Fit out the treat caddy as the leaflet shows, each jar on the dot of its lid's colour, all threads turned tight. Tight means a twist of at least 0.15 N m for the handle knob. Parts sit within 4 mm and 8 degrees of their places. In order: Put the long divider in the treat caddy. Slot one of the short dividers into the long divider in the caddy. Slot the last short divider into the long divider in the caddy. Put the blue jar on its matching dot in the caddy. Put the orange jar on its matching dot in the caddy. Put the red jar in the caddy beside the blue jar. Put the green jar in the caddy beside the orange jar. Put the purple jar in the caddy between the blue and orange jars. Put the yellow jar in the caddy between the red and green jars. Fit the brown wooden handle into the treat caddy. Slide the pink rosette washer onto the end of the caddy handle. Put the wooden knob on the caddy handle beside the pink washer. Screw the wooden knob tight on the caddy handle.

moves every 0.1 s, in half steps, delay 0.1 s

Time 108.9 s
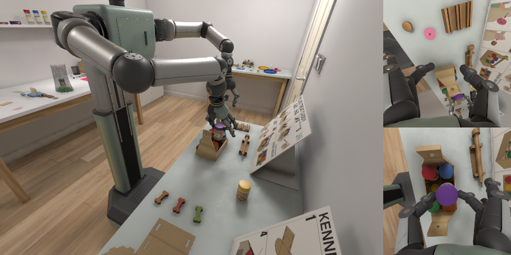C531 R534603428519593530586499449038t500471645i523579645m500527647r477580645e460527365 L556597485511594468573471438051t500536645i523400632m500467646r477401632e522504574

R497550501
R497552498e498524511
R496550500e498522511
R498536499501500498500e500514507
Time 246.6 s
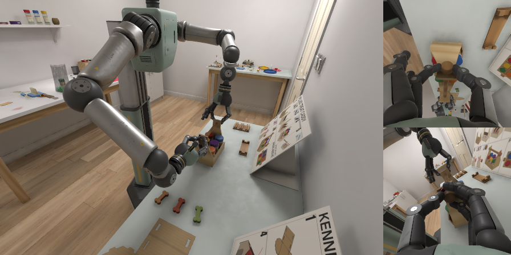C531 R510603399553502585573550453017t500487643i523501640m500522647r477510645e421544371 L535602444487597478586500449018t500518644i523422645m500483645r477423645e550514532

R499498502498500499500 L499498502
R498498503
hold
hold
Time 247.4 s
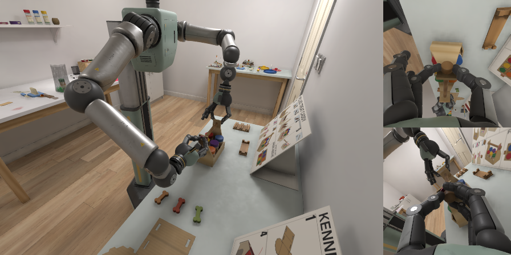C531 R510603399554502584569557455017t500487643i523501640m500522647r477510645e421544371 L535602444487597478586500449018t500518644i523422645m500483646r477423645e550514532

R499498502512500522500t500521489i500501500m500473489r500489495
R498498503514500523500t500525487i500498499m500472488r500488494
R498498503512500522500
R498498503508500517500i500497499r500487494
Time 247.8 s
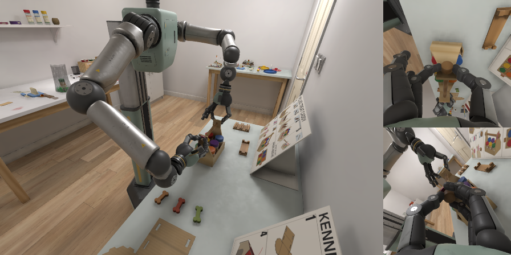C531 R510603399553502585559571461017t500486644i523502641m500521647r477510645e422545372 L535602444487597478586500449018t500518644i523422645m500483646r477423645e550514532

R498498503507500511500
R498498503506500509500
R498498503505500508500
R498498503505498508500
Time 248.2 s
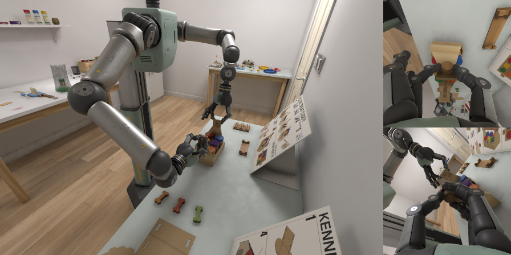C531 R510603399553502585554577464017t500487644i523500640m500521647r477510645e423546372 L535602444487597478586500449018t500518644i523422645m500483646r477423645e550514532

R498498503505498508500
R499498502504500509500
R498498503504500509500
R498498503506500509500
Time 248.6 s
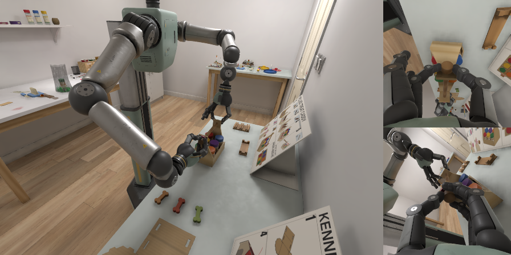C531 R510603399552503585549581467017t500487644i523500640m500521647r477511645e423546372 L535602444487597478586500449018t500518644i523422645m500483646r477423645e550514532

R499500502506500509500
R498500503504500509500
R498498503504500509500
R498498503505500510500
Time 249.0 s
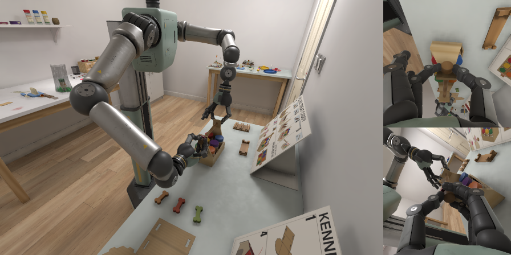C531 R510603398552503585545584470017t500486644i523500640m500521647r477511645e424546372 L535602444487597478586500449018t500518644i523422645m500483646r477423645e550514532

R498498503507500511500
R500498504505500508500
R500498504502500504500
hold
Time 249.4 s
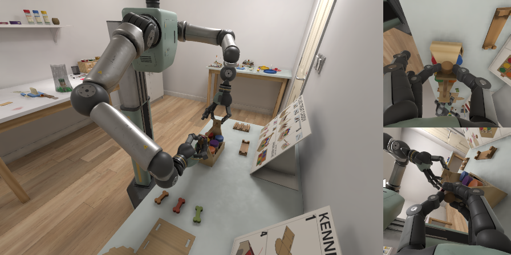C531 R511603398552503585540587473017t500486644i523500640m500521647r477511645e424547372 L535602444487597478586500449018t500518644i523422645m500483646r477423645e550514532

hold
R500498507 L500498504
R501498510 L500498507
R505498515 L503498514
R507498519 L506498518
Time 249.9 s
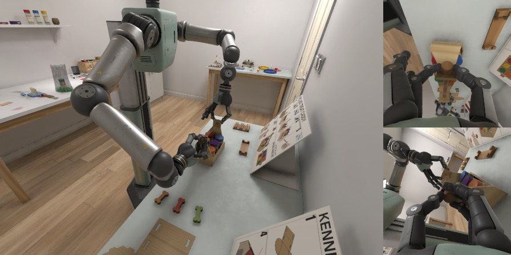C531 R511603399552503585540588473017t500486644i523500640m500521647r477511645e424547372 L535602445487597478586500449018t500518644i523422645m500483646r477423645e550514532

R511498521 L509498520
R511498521 L509498520
R509498520 L509500520
R507498519t500524488m500471487r500486494 L508498517
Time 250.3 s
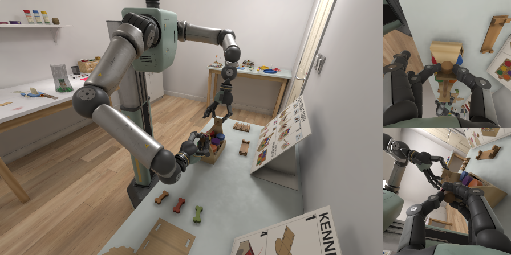C531 R513603403552503585540588473017t500486644i523500640m500521647r477511645e423550374 L537602448487597478586500449018t500518644i523422645m500483646r477423645e551514536

R507498516 L505498515
R504498512 L501500510
L500498504
hold
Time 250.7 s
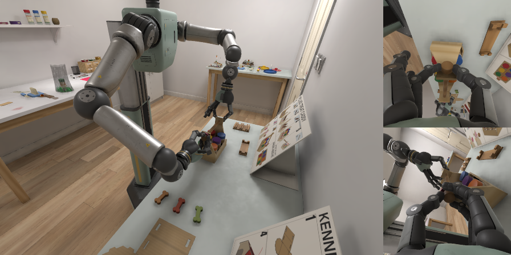C531 R514603405552503585540587473017t500486644i523500640m500521647r477511645e423552375 L539602451487597478586500449018t500518644i523422645m500483645r477423645e552514538

hold
Lt500472485m500543473
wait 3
Rt500512495m500485495r500493497 Lt500485494m500524490
Rt500499500m500499500r500499500 Lt500499500m500501500
Ri500501500m500501500r500501500 Lt500501500m500500501
Lm500500499
Rt500500499i500502501m500501500r500501500 Lt500501499m500500499
R500498504500502500500r500501500 Li500498499m500500499r500498499
Rt500496500i500506501m500504499r500505500 Lt500505500i500495498m500495500r500495498
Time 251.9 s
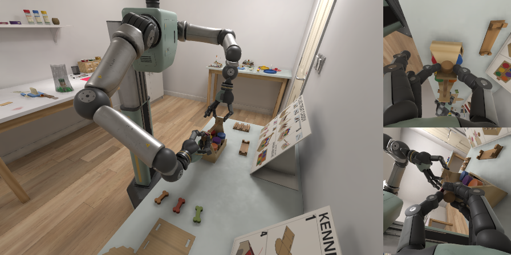C531 R514604405552503585540588473022t500484644i523501641m500523648r477513645e423552375 L539602450487597478586500449023t500521644i523422645m500480646r477423645e552514538

R498498503500500500500t500490501i500517504m500507499r500512501 Lt500511501i500487493m500490500r500486493
Rt500484501i500522505m500510499r500517501 Lt500514501i500486492m500487500r500486492
Rt500485501i500523504m500510500r500515501 Lt500510501i500487492r500484490
R497496498i500517502r500510500 L498494503i500489492m500495501r500488491
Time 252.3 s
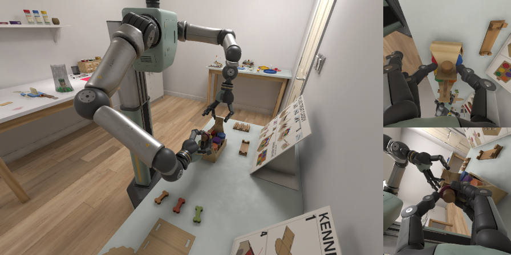C531 R514604405553503585539588473040t500473645i523518645m500531647r477526646e422552376 L539602450487597478586500449043t500531644i523410638m500470646r477410638e552514538

R493496493i500511501r500505500 L500486504i500491493r500492494
R485498482m500500499 L502474508i500493494r500495496
R477496469m500499500 L504462512
R471484459m500498500 L506450513i500497498
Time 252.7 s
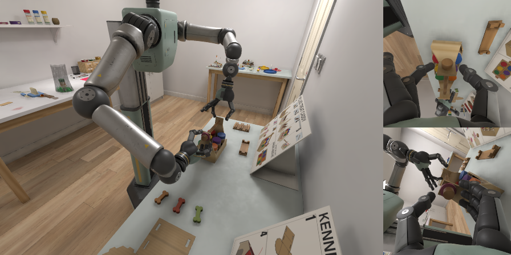C531 R512604401553502585539588473051t500466645i523532647m500535646r477532646e423551375 L539598451487597477586500449050t500534645i523399630m500467647r477398630e552512539

R469472455i500501500m500498500 L505444515
R467458454 L505442515
R471450459 L505448515e503454511
R478452470 L505458510e500454504
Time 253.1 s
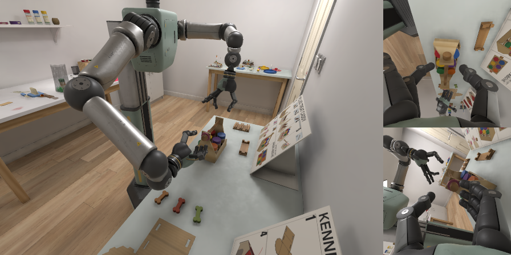C531 R506597391553503585539588473050t500466645i523533647m500533646r477532646e423542370 L541587454487597477586500449050t500534645i523397629m500467647r477398629e553506543

R484460481 L504472509e500468504
R491476492 L501486505e501484503
R497490501500498500500
R500496504 L499498502
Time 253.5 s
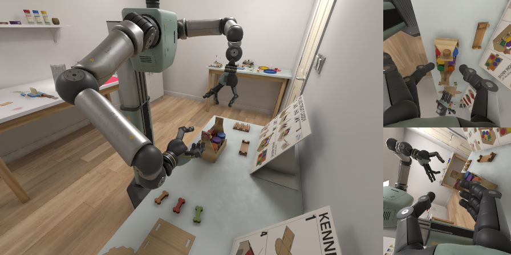C531 R503590387553503585539588473050t500466645i523533647m500533646r477532646e421536368 L542582455487597477586500449050t500534645i523397629m500467647r477398629e553499544

hold
L498500503500502500500
L502508501498514499500
L508516495494530499500
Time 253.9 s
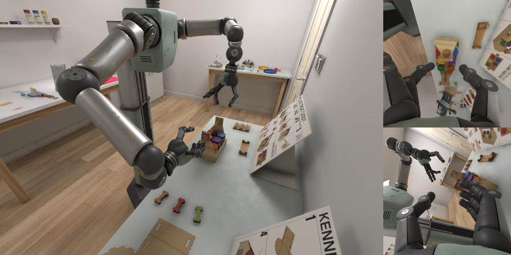C531 R503590387552503585540588473050t500466645i523533647m500533646r477532646e422536367 L542582455486597478585500447050t500534645i523397629m500467647r477398629e553499544

L512528491492546498500
L515536491490558496500
L517542487487566494500
L517544487485566491500
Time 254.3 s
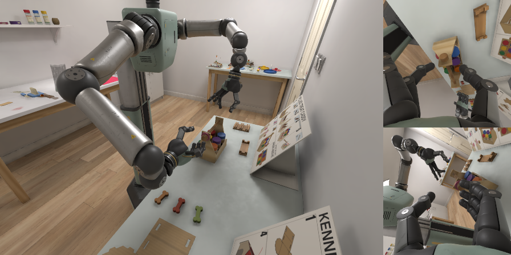C531 R503591387552503585539588473050t500466645i523533647m500533646r477532646e422536367 L545589453480595478559494420050t500534645i523397629m500467647r477398629e553500541

L514550485483568490500
L512556484481570489500
L504562482481570486500
L498566480481566486500
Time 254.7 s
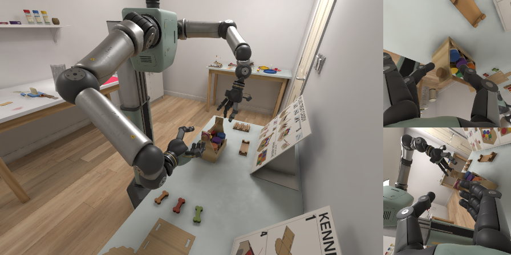C531 R503591387552503585539588473050t500466645i523533647m500533646r477532646e422536367 L548601449476594477511480403050t500534645i523397629m500467647r477398629e551503535

L493556484482554487500
L491538492487538490500
L493520500494520494500
hold
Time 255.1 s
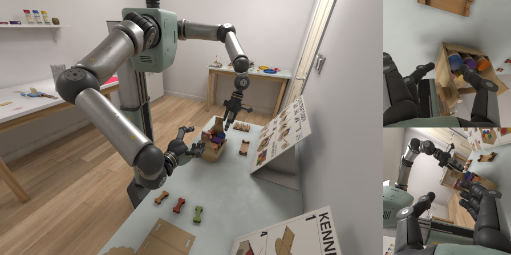C531 R503591387552503585539588473050t500466645i523533647m500533646r477532646e422536367 L547612445475594476473470408050t500534645i523397629m500467647r477398629e549508529

L498498503498500499500
hold
hold
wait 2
L494506506
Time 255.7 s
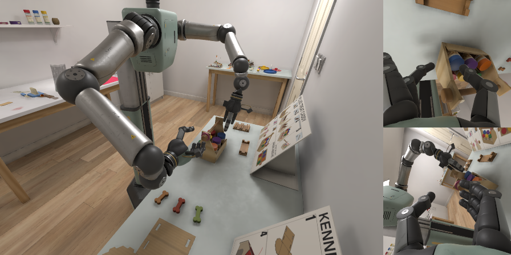C531 R503591387552503585540588473050t500466645i523533647m500533646r477532646e422536367 L547613445475594476473469409050t500534645i523397629m500467647r477398629e549508529

L489514510
L487516511
L488514509
L491508506
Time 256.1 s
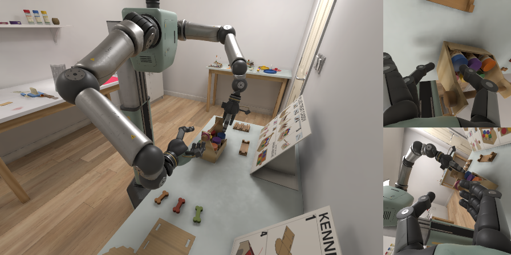C531 R503591387552503585539588473050t500466645i523533647m500533646r477532646e422536367 L545616447475594476473469409050t500534645i523397629m500467647r477398629e549510529

hold
hold
L499500502
hold
L498502503
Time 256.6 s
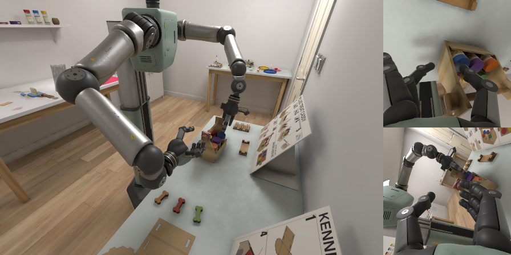C531 R503591387552503585539588473050t500466645i523533647m500533646r477532646e422536367 L544617447475594476473469409050t500534645i523397629m500467647r477398629e549510530

L498502503
L498502503
L499502502
L499502502
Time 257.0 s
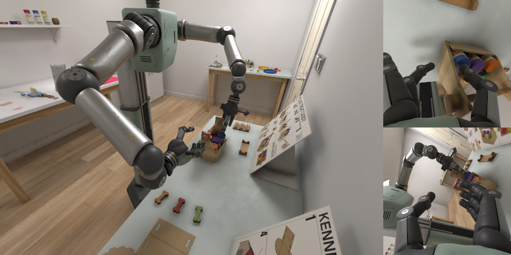C531 R503591387552503585540588473050t500466645i523533647m500533646r477532646e422536367 L544617447475594476473469409050t500534645i523397629m500467647r477398629e549511530

L497502501
L496502502
L498502503
L498502503
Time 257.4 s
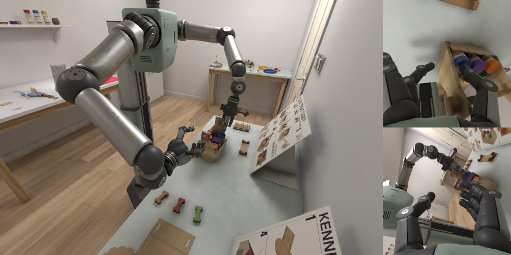C531 R503591387552503585540588473050t500466645i523533647m500533646r477532646e422536367 L544618447475594476473469409050t500534645i523397629m500467647r477398629e549511529

L498498503
hold
hold
hold
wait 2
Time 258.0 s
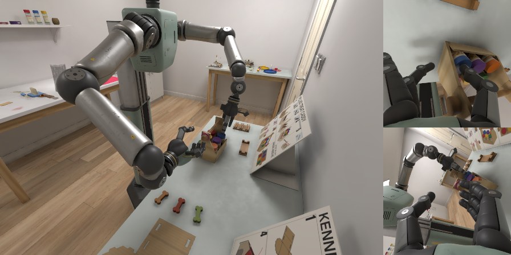C531 R503591387552503585539588473050t500466645i523533647m500533646r477532646e422536367 L544618447475594476473469409050t500535645i523397629m500467647r477398629e549512529

L499500502
hold
L496500502
L495500501501500498500
L495500501
L493500500
L493502500
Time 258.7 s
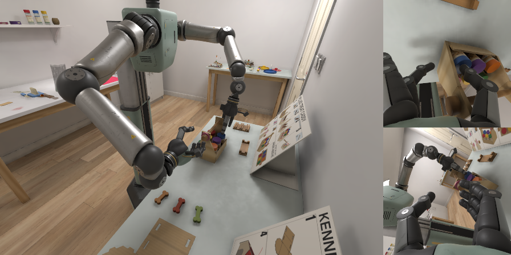C531 R503591387552503585540588473050t500466645i523533647m500533646r477532646e422536367 L544618447476594476473469409050t500535645i523397629m500467647r477398629e549511529

L493502500
L493500500
L493500500
hold
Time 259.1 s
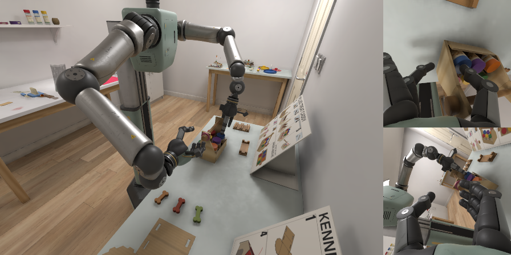C531 R503591387552503585540588473050t500466645i523533647m500533646r477532646e422536367 L543618446476594476473469409050t500535645i523397629m500467647r477398629e549512529

Lt500499501
L496498502
L498494503
L499490502
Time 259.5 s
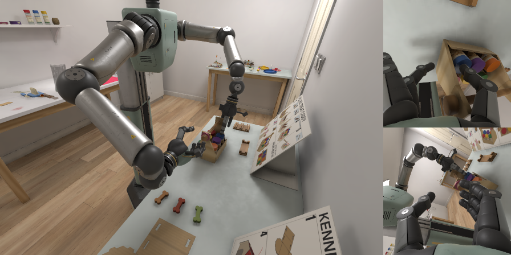C531 R503591387552503585540588473050t500466645i523533647m500533646r477532646e422536367 L542618446476594476473469409050t500535645i523397629m500467647r477398629e549511529

L502484501
L514476499
L529470499t500501500
L522462499
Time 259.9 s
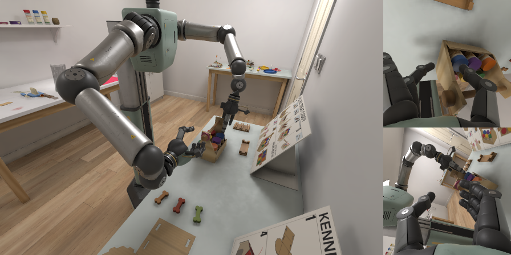C531 R503591387552503585540588473050t500466645i523533647m500533646r477532646e422536367 L545614446476594476473470409049t500534646i523397629m500467647r477398629e549509529

L506456501
L499458502
L498464503
L498478503
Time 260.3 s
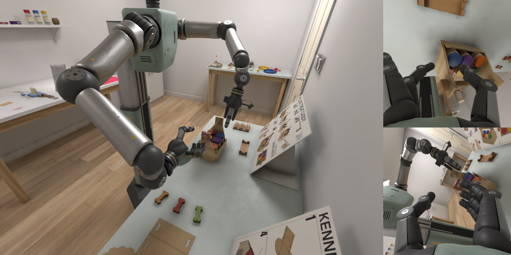C531 R503591387552503585540588473050t500466645i523533647m500533646r477532646e422536367 L547606445476594476472470409050t500535646i523397629m500467647r477398629e549504530

hold
hold
hold
hold
L506484501503482502500
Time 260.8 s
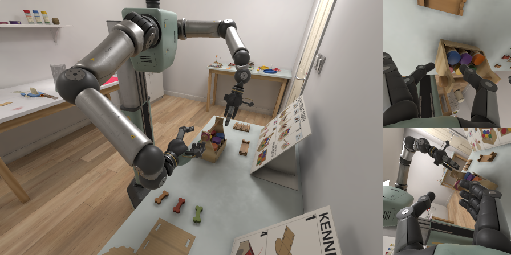C531 R503591387552503585539588473050t500466645i523533647m500533646r477532646e422536367 L547604446476594476472470409050t500535646i523397629m500467647r477398629e549502530

L515470502507462504500
L518458502509442508500
L514452497512428512500
L504456490512424515500
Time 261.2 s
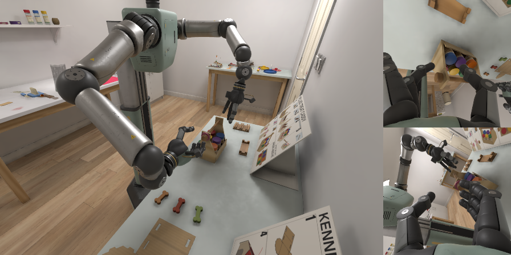C531 R503591387552503585539588473050t500466645i523533647m500533646r477532646e422536367 L551597445480594474506475403050t500535646i523397629m500467647r477398629e551501534

L494464482511422516500
L486474477512422519500
L481482474510424522500
L478492470507422523500
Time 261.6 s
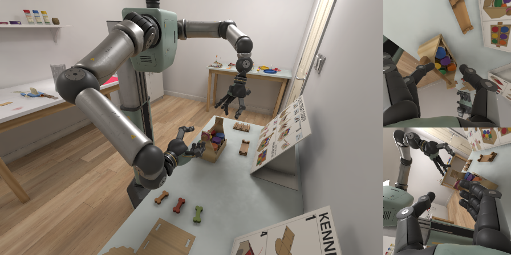C531 R503591387552503585540588473050t500466645i523533647m500533646r477532646e422536367 L550591441483594472556486418050t500535646i523397629m500467647r477398629e551503533

L478500468507422523500
L475508464508424526500
L473514460508426526500
L472518457507424527500
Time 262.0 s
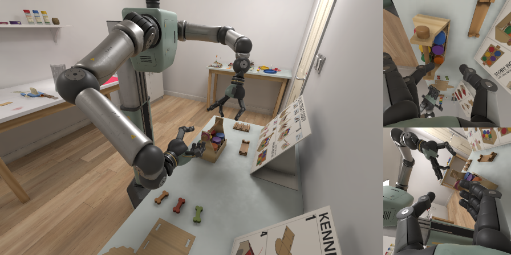C531 R503590387552503585539588473050t500466645i523533647m500533646r477532646e422536367 L545591432482593467595507470050t500535646i523397629m500467647r477398629e548514528

L472518454506424529500
L472520454502426532500
L470524453501426533500
L468526452502426534500
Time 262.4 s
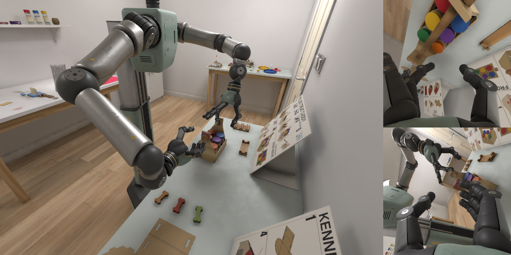C531 R503591387552503585539588473050t500466645i523533647m500533646r477532646e422536367 L539595423481590462594528519050t500535646i523397629m500467647r477398629e545522524

L466526449501430536500
L463526445499430537500
L462526447498432538500
L468522457497444531500
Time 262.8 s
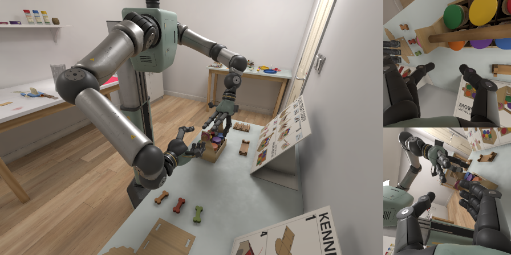C531 R503591387552503585539588473050t500466645i523533647m500533646r477532646e422536367 L532601411480586452560549563050t500535646i523397629m500467647r477398629e539534519

L478516470498462522500
L489506487498480511500
L494500499
L498498503
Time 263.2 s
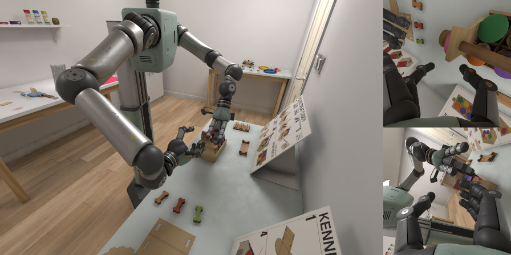C531 R503591387552503585539588473050t500466645i523533647m500533646r477532646e422536367 L528605403480582446527558577050t500535646i523397629m500467647r477398629e533542516

hold
hold
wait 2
L495504504
L494510506
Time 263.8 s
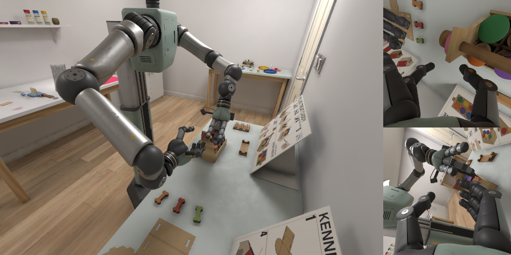C531 R503591387552503585540588473050t500466645i523533647m500533646r477532646e422536367 L528605403481581445528558577050t500535646i523397629m500467647r477398629e533542517

L490512508
L488512509499500502500
L491508506
hold
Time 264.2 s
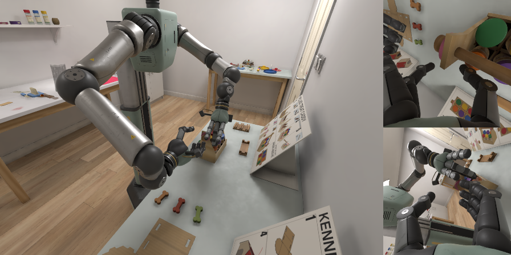C531 R503591387552503585539588473050t500466645i523533647m500533646r477532646e422536367 L526608404480581445527558576050t500535646i523397629m500467647r477398629e533544518

hold
L498500503
L498500503501500498500
L500502504
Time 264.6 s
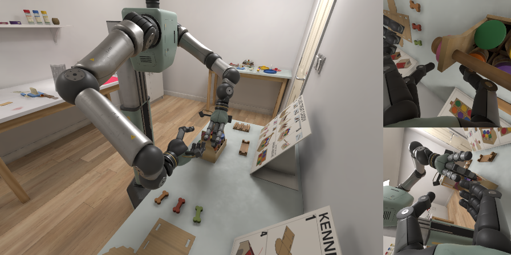C531 R503591387552503585539588473050t500466645i523533647m500533646r477532646e422536367 L526609404481581445527558577050t500535646i523397629m500467647r477398629e533545518

L500502504
L498502503
L498502503
hold
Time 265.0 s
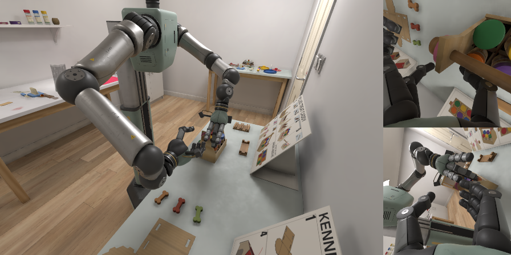C531 R503591387552503585539588473050t500466645i523533647m500533646r477532646e422536367 L526610404481582445528558577050t500535646i523397629m500467647r477398629e533545518

L499502502
hold
L496502502
L498498503t500500499
hold
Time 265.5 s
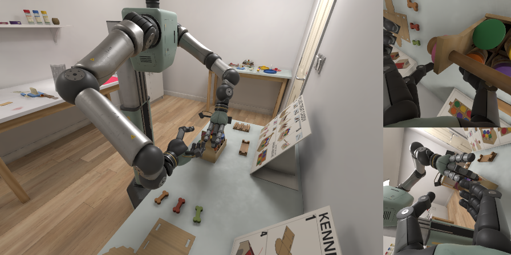C531 R503591387552503585540588473050t500466645i523533647m500533646r477532646e422536367 L526610404481582445528558577049t500534645i523397629m500467647r477398629e532545518

hold
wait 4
L496500502
hold
L497500505
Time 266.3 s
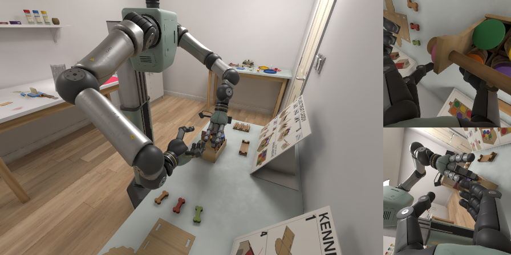C531 R503591387552503585539588473050t500466645i523533647m500533646r477532646e422536367 L526610404481582445528558577050t500534645i523397629m500467647r477398629e532545518

hold
L499498506t500501501
L497498505
L497498505
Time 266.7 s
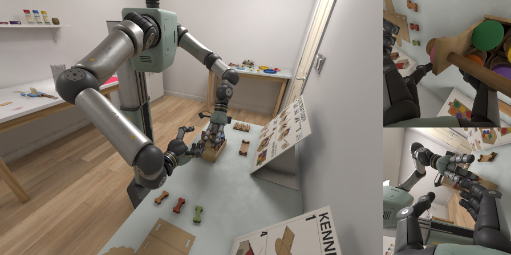C531 R503591387552503585539588473050t500466645i523533647m500533646r477532646e422536367 L526610405481582445528558577049t500534644i523397629m500467647r477398629e533546518

L496500507
hold
Lt500502500
L498498503t500503500
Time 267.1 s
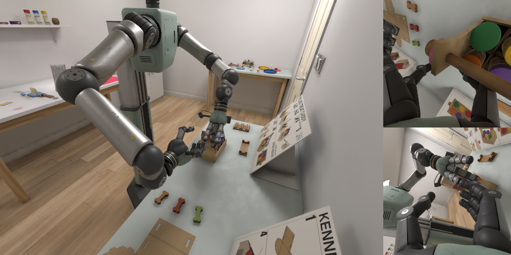C531 R503591387552503585540588473050t500466645i523533647m500533646r477532646e422536367 L525610406481582445528558577048t500533645i523397629m500467647r477398629e533546519

L498494503
L499492502
L499488502
L500482500t500499500
L510476492t500499500
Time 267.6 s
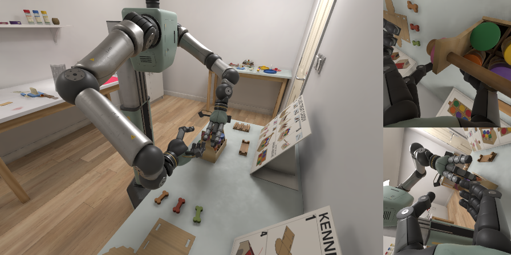C531 R503591387552503585539588473050t500466645i523533647m500533646r477532646e422536367 L526609406481582445528558577051t500536645i523397629m500467647r477398629e533546519

L518470483
L513462487
L504458498
L499458502
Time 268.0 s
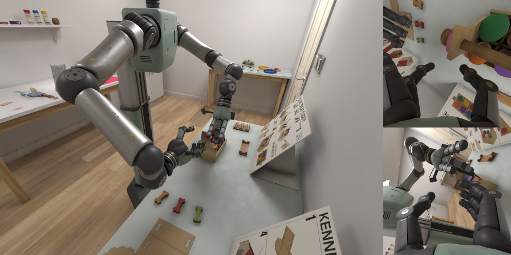C531 R503591387552503585539588473050t500466645i523533647m500533646r477532646e422536367 L528603403481582445528558577050t500535645i523397629m500467647r477398629e534541516

L498464503
L498478503
hold
hold
